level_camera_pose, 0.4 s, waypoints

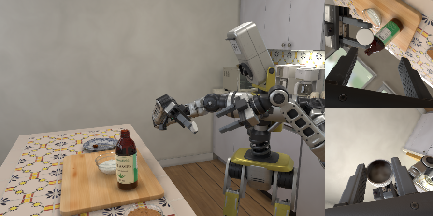R 102 316 1035, 48 30 -82, 53 65 55, 38. L 203 279 972, -81 49 32, 1 56 -83, 62. Camera 568, -1 22 97, 100 2 0
R526579509548530418553565555038 L551570493419549532501556417062

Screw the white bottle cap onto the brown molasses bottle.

R536580499551519416562560551028 L548572494422553533507560420062
